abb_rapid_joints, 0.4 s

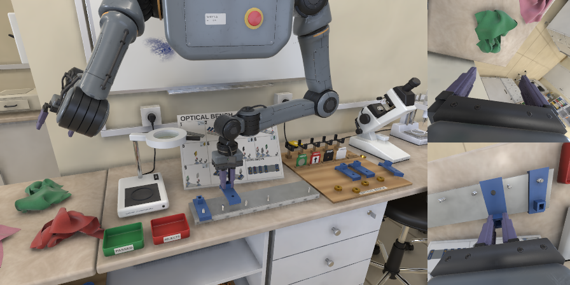R joints 6 24 -102 113 -9 -88 101, -12 -6 86, 1 0 -100, -15 99 0, 18. L joints -41 17 33 129 14 -88 0, 191 591 257, 0 57 -82, -48 72 50, 94. Torso joints 577. Base. Camera -766 142 562, 91 -13 -39, -14 -99 -2
T_ROB_R: MoveAbsJ [5.5,24.1,-101.8,112.6,-8.6,-88.0,100.5], vmax, fine, tool0;
T_ROB_R: g_MoveTo 18.3;
T_ROB_L: MoveAbsJ [-41.3,16.9,33.1,129.0,13.8,-88.1,0.2], vmax, fine, tool0;
T_ROB_L: g_MoveTo 94.0;
Set_torso [577.3];
Set_base [0.0,0.0,0.0];

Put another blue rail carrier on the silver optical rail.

T_ROB_R: MoveAbsJ [4.3,18.4,-101.5,106.3,-8.0,-87.4,100.1], vmax, fine, tool0;
T_ROB_R: g_MoveTo 0.3;
Set_base [-0.1,0.1,0.0];
